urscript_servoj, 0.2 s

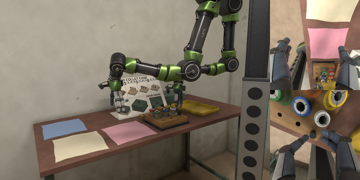R joints -46 -8 102 32 -70 123, 298 89 110, 0 0 -100, 14 -99 0, 33, tips 0 -25 145, 12 24 146, -12 24 147. L joints 43 11 95 38 -93 111, 466 492 193, 0 0 -100, 85 -53 0, 126, tips 0 75 145, 12 -74 147, -12 -74 147. Torso joints 832. Base. Camera -179 1237 474, 56 -80 -20, -82 -57 -4
servoj([-0.8113, -0.1427, 1.7830, 0.5663, -1.2131, 2.1524]) # right
rq_move(189) # right
set_thumb([0.000, -0.025, 0.145]) # right
set_index([0.012, 0.024, 0.146]) # right
set_middle([-0.012, 0.024, 0.147]) # right
servoj([0.7568, 0.1883, 1.6515, 0.6691, -1.6155, 1.9363]) # left
rq_move(0) # left
set_thumb([0.000, 0.075, 0.145]) # left
set_index([0.012, -0.074, 0.147]) # left
set_middle([-0.012, -0.074, 0.147]) # left
set_torso([0.832])
set_base([0.000, 0.000, 0.0000])

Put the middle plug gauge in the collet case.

servoj([-0.6721, -0.1113, 1.7811, 0.6021, -1.3038, 2.0757]) # right
servoj([0.7563, 0.1890, 1.6503, 0.6687, -1.6150, 1.9364]) # left
set_base([0.000, 0.000, -0.0003])
